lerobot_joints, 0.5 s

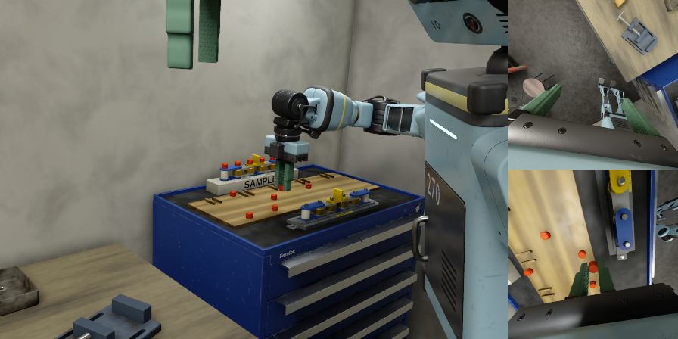R joints 69 74 -57 116 -95 98 -9, 371 -395 1049, 1 -1 -100, -75 66 -1, 17. L joints -19 146 40 66 136 -106 16, 440 362 1399, 0 0 -100, 0 -100 0, 110. Torso joints 516. Base. Camera 331 850 1418, 9 -96 -26, -99 -11 6
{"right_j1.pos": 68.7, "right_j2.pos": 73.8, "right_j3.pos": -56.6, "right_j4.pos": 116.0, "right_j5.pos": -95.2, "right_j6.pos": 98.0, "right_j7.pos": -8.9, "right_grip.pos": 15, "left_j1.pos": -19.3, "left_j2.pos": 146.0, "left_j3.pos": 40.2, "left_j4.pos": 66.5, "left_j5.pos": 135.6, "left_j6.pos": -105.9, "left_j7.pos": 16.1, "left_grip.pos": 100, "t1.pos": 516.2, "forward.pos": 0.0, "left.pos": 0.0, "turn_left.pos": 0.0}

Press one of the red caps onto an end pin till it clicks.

{"right_j1.pos": 64.7, "right_j2.pos": 79.7, "right_j3.pos": -56.7, "right_j4.pos": 130.8, "right_j5.pos": -93.7, "right_j6.pos": 94.2, "right_j7.pos": 1.0, "right_grip.pos": 0, "left_j1.pos": -19.2, "left_j2.pos": 146.0, "left_j3.pos": 40.2, "left_j4.pos": 66.5, "left_j5.pos": 135.6, "left_j6.pos": -105.8, "left_j7.pos": 16.1, "left_grip.pos": 100, "t1.pos": 516.2, "forward.pos": 0.0, "left.pos": 0.0, "turn_left.pos": 0.0}
